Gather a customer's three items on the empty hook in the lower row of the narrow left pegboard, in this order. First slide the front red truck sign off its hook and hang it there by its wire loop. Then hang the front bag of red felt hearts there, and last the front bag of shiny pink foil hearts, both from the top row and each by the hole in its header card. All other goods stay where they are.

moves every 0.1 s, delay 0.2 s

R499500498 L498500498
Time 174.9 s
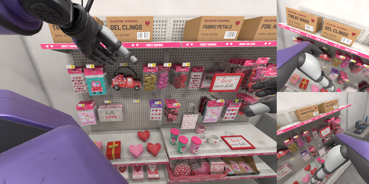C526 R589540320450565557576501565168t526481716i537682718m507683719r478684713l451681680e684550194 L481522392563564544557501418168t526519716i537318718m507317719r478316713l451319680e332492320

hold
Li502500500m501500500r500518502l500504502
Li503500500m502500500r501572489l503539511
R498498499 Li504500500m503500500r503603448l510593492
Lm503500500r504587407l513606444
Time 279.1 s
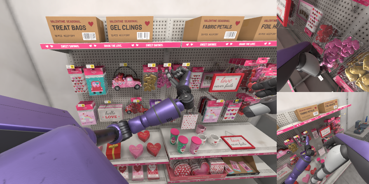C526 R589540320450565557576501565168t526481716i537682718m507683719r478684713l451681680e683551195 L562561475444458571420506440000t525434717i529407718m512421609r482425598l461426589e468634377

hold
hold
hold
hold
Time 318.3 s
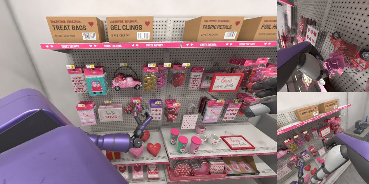C526 R589540320450565557576501565168t526481716i537682718m507683719r478684713l451681680e684551195 L502659480470443576408495460027t527455717i526380719m511424631r483430615l463432604e391643366

L500499494497507499500t499501501i500501500
Li500503500
L499499498500501500500i500503500
hold
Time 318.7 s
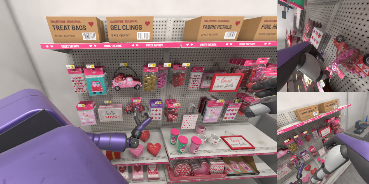C526 R589540320450565557576501565168t526481716i537682718m507683719r478684713l451681680e684551195 L504659479477447582405494470033t527459718i527376719m511424630r483430615l463432604e385639367

hold
hold
hold
hold
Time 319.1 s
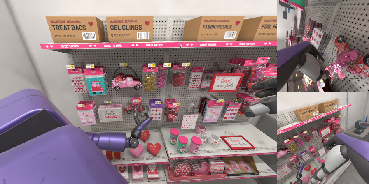C526 R589540320450565557576501565168t526481716i537682718m507683719r478684713l451681680e684551195 L504659479478447582405494470032t527459718i527377719m511424630r483430615l463432604e385639367

hold
Li500501500
hold
hold
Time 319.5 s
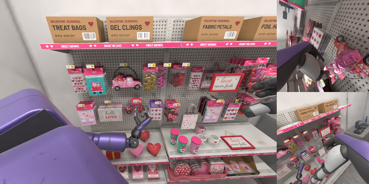C526 R589540320450565557576501565168t526481716i537682718m507683719r478684713l451681680e683551195 L504659479477447582405494470032t527459718i527377719m511424630r483430615l463432604e385639367

hold
hold
hold
hold
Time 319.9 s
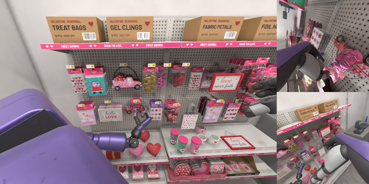C526 R589540320450565557576501565168t526481716i537682718m507683719r478684713l451681680e684551195 L504659479477447582405494470032t527459718i527377720m511424630r483430615l463432604e385639367

hold
hold
hold
hold
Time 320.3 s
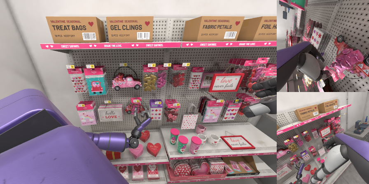C526 R589540320450565557576501565168t526481716i537682718m507683719r478684713l451681680e684551195 L504659479477447582405494470032t527459718i527377720m511424630r483430615l463432604e385639367

hold
hold
hold
Li500501500
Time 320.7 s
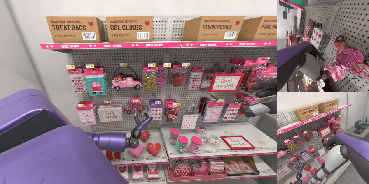C526 R589540320450565557576501565168t526481716i537682718m507683719r478684713l451681680e684551195 L504659479477447582405494470032t527459718i527377720m511424630r483430615l463432604e385639367

hold
hold
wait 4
L499499493t500504500i500497500
L500499485t500512500i500488500
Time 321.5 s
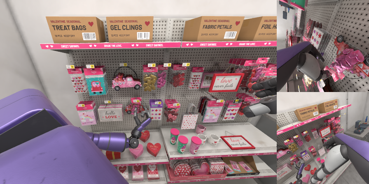C526 R589540320450565557576501565168t526481716i537682718m507683719r478684713l451681680e684551195 L504659479477447582405494470032t527459718i527377720m511424630r483430615l463432604e385639367

L501499474t500520500i500480500
L501498465t500518500i500482500
L500496457499500499500i499490500e502509493
L499495452497499498500e500508492
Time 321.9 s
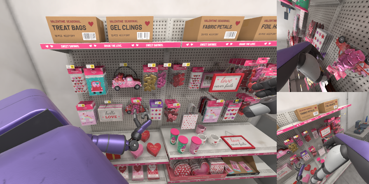C526 R589540320450565557576501565168t526481716i537682718m507683719r478684713l451681680e684551195 L504659466478448583405494471062t527479718i527356720m510424630r483430615l463432604e382640365

L498494448496499498500e500510490
L498493447496499498500e501512488
L498494450497499498500e504514488
L498494457498498497500
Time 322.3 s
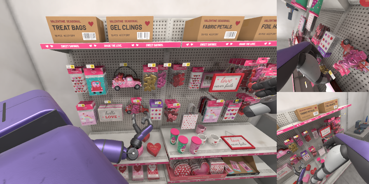C526 R589540320450565557576501565168t526481716i537682718m507683719r478684713l451681680e684551195 L504658447478455587404492472065t527481718i526355720m510424630r483430615l463432604e375640360

L498495469499498498500
L498497481
L498498492502499499500
L499499497
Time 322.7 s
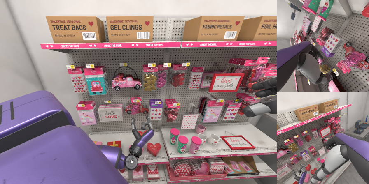C526 R589540320450565557576501565168t526481716i537682718m507683719r478684713l451681680e684551195 L503656433476460589404493471065t527481718i526355720m510424630r483430615l463432604e373642356

hold
hold
hold
hold
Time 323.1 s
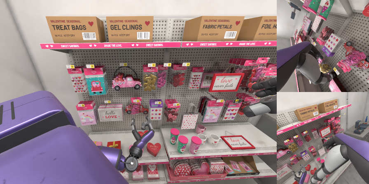C526 R589540320450565557576501565168t526481716i537682718m507683719r478684713l451681680e683550195 L503656432476459588405494471065t527481718i526355720m510424630r483430615l463432604e373643356

hold
hold
hold
hold
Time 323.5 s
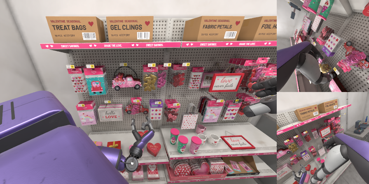C526 R589540320450565557576501565168t526481716i537682718m507683719r478684713l451681680e684551195 L503656432476459588405494471065t527481718i526355720m510424630r483430615l463432604e374643356

hold
hold
hold
hold
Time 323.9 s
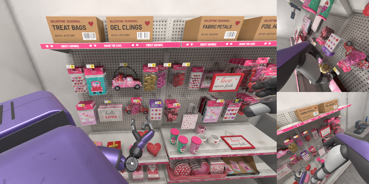C526 R589540320450565557576501565168t526481716i537682718m507683719r478684713l451681680e684551195 L503656432476459588405494471065t527481718i526355720m510424630r483430615l463432604e374643356

done
